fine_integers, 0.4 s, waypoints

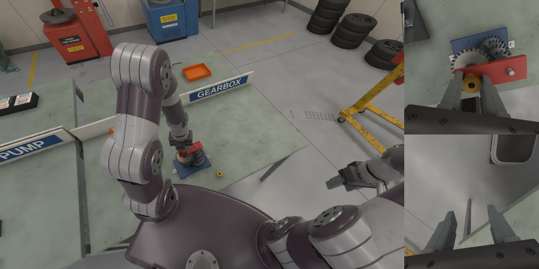R 314 -396 1110, 0 -1 -100, -21 98 -1, 54. L 314 217 1027, -1 0 -100, 34 -94 -1, 31. Base. Camera 8 22 1686, 52 17 -83, 31 -95 0
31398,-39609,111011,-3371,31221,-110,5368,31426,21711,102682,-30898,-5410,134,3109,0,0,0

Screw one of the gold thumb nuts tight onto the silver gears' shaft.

31413,-39661,110986,-3371,31220,-110,5368,31431,21622,102678,-27085,-15852,164,4609,-3,6,-2
